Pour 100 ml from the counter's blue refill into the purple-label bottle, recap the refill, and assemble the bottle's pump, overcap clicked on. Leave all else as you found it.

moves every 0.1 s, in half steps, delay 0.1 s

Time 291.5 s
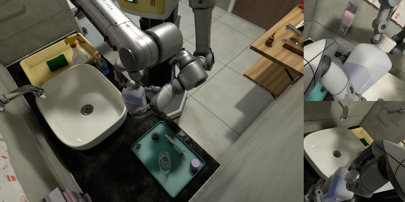C559 R475625339500600500411500546021t515531634i526568635m506568635r489547560e441552385 L477651339415546524527500596089t510502634i525397635m506397635r489395631e558679418

Rt501527490
Rt500527490
Rt500527490
Rt500527490
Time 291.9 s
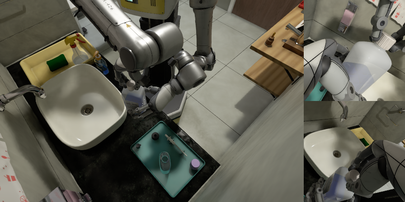C559 R475625339500600500411500546021t515531634i526568635m506568635r489547560e441552385 L477651339415546524527500596089t510502634i525397635m506397635r489395631e558679418

Rt500527490
R498496506t500527490
Rt500527490
Rt500527491i498487496
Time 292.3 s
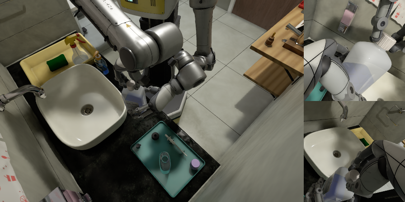C559 R475625340500600500411500546021t515531634i526568635m506568635r489547560e440551385 L477651339415546524527500596089t510502634i525397635m506397635r489395631e558679418

Rt500527491
Rt500527490
Rt500526490m500487494 Lt500498500i500502500m500502500r500502500
Rt500525491 Lt501494500i500505500m500505500r500505500
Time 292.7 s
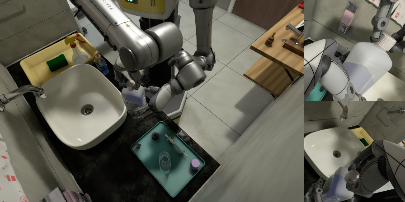C559 R475625340500600500411500546021t515531634i526568635m506568635r489547560e440551385 L477651339415546524527500596089t510502634i525397635m506397635r489395631e558679418

Rt500525491 Lt501491500i500509500m500508500r500508500
Rt500525491 Lt502490500i500510500m500510500r500510500
Rt500526491 Lt502489500i500511500m500511500r500511500
Rt500526491 Lt502489500i500511500m500511500r500511500
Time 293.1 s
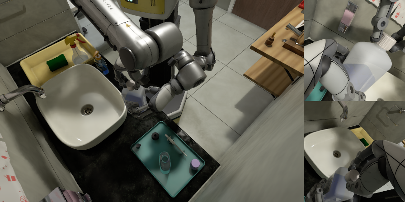C559 R475625340500600500411500546021t515531634i526568635m507568635r489547560e440551385 L477651339415546524527500596065t512490634i525409635m506408635r489407631e558679418

Rt500526491 Lt502489500i500511500m500511500r500511500
Rt500525491 Lt502490500i500511500m500511500r500511500
Rt500525491 Lt500493500i500504500m500501500r500504500
Rt500525491 Lt502474495i499512498m500504498r500503499
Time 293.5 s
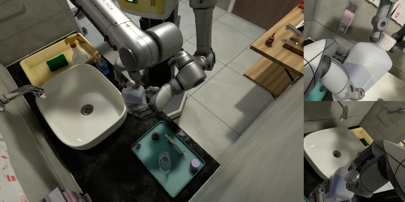C559 R475625340500600500411500546021t515531634i526567635m507568635r489547560e440551385 L477651339415546524527500596053t513486634i525417636m506417636r489417632e558679418

Rt500526491 Lt504456488i498520495m500508497r500505499
Rt500526491 Lt505454485i498524494m500511496
Rt500526491 Lt505453484i498528493m500515496
Rt500525491 Lt505453484
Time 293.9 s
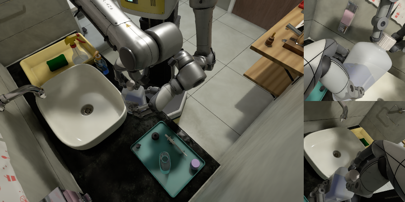C559 R475625340500600500411500546021t515531634i526567635m507568635r489547560e440551385 L477651339415546524527500596051t513483634i524416636m507416635r489415631e558679418

Rt500525491 Lt505453484r500507499
Rt500525491 Lt505453484
Rt500525491 Lt505455484i498527493
Rt501530488i497484494m499485493 Lt504457486i498525494m499514497
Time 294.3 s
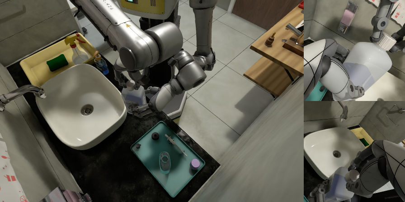C559 R475625340500600500411500546021t515531634i526567635m507568635r489547560e440551385 L477651339415546524527500596051t513483634i525416636m507416635r489416631e558679418

Rt503540481i496479491m499480490 Lt504458487r500506499
R500494504500498500500t503542480i496478491m499479489 Lt504459487m500513497
R500494504500484500500t504543479i495476491m498477489 Lt504459488i499524495m500513497
R500496504500468500500t504543479 Lt503460488
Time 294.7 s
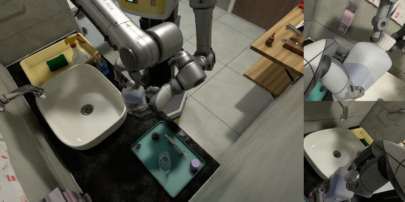C559 R475625340500600501409500542020t515532634i526567635m508568635r489547560e441551385 L477651339415546524527500596051t513483634i524416636m506416635r489416631e558679418

R498496504500458500500t504544479i496476490 L498498504t503460488i499523495
R498494506498456500500t504543479 Lt503461488m500512497
R498494506498456500500t503543479m502478488 Lt503461489
R500496504500456500500t503540481m502476488 Lt503461489i498522495
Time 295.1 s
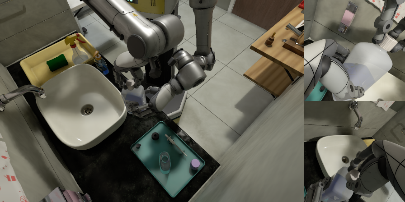C559 R475625340500600500401500514018t516533634i528566635m505568636r489547560e439545387 L477651339414546523526500597051t513484634i525417635m507416635r489416631e558679418

R500496502500456500500t502539482i494478491m501477489 Lt503461489r500505500
R500496502500458500500t502539482i493480492m495479490 Lt503461489
R498496504500472500500t502537484i493482493m494480491 Lt503460488i499523495
Rt502536485i494483493 Lt503460488r500506499
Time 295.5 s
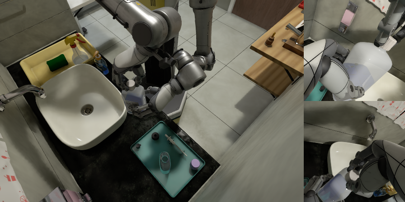C559 R475625340499600500401499486019t516532634i527566635m506569636r489547560e436541388 L477651339415546524527500596051t513483634i525417635m507416635r489416632e558679418

Rt502534486m500479490 Lt503460489
Rt502535485 Lt503460489
R500496504500498498500t502533487i496483494m500481491 Lt503461489i498522495
R500496504500484498500t501528490i497486495m499484493 Lt503461489
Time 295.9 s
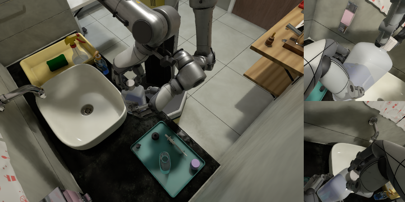C559 R475625340500600500401500485020t515532634i526566636m507569636r489547560e436541388 L477651339415546524527500596051t513484634i525417635m507416635r489416631e558679418

R498496504498470500500t500525492i497487496m499485494 Lt503461489
R498496504498466500500t500522493i497489496m500486494 Lt503461489
R500496504500466500500t500521493m500487494 Lt503461489
R500496504500468500500t500520494i497490497m500488495 Lt503460489
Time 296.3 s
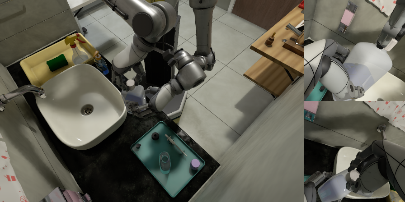C559 R475625340500600500406500466020t515531634i526566636m506569636r489547560e433539389 L477651339415546524527500596051t513484634i525417635m507416635r489416631e558679418

R500496504500468500500t500522492i497489496m500487494 Lt503461489
R500496504500468500500t500526491i497488495m500485493e484486507 Lt503461489
R498496504500470500500t500526491i497487495 Lt503461489
R498496506500482498500t501529490i497486495m500484493 Lt503461489
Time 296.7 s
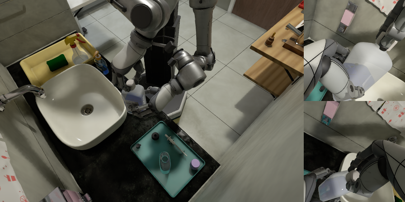C559 R475625340499600500418499443020t515531634i526566635m506568636r489547560e429535391 L477651339415546524527500596051t513484634i525417635m507416635r489416631e558679418

Rt501531488i497485495m500483492 Lt503461489
Rt501531488 Lt503461489
R500496502500500500500t501531488 Lt503461489
R500498504t500523492i497489496m499487494 Lt503461489m499511498
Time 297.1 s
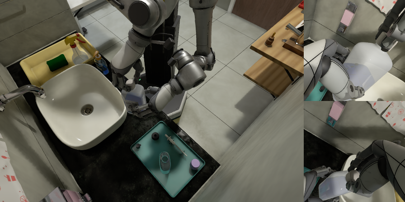C559 R475624340500600500420500440020t515531634i526566635m507569636r489547560e428535391 L477651339415546524527500596051t513484634i525417635m507416635r489416631e558679418

Rt500508498i499496499m500495498 Lt503461489
Rt500499500i500501500m500501500 Lt503461489
Lt503461489r500505499
Rt500499500i499501500 Lt503461489
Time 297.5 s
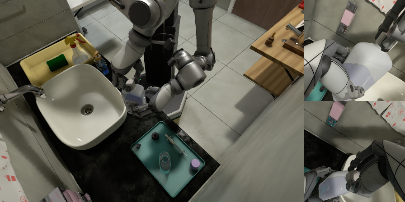C559 R475624340500600500420500440024t515529634i527568636m507571636r489547560e428534391 L477651339415546524527500596051t513484634i525417635m506416635r489416631e558679418

Rm500500499 Lt503461489
Rt500497500i499502500m500502500 Lt503461489
Rt499494499i500508499m500506499r500498503 Lt503461489
Rt499495500i499510499m500507500r500497507 Lt503462489
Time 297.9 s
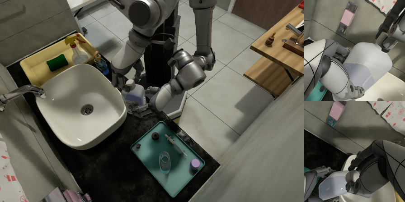C559 R475624340500600500420500440029t515527634i526571636m507573636r489547561e428534391 L477651339415546524527500596051t513484634i525417635m506416635r489416631e558679418

Rt500498500i500507499m500504499r500497507 Lt503461489
Ri500502500m500501500r500499506 Lt503461489
Ri500499500m500499500r500499504 Lt503461489i498522495
Rt500501500r500500503 Lt503461489
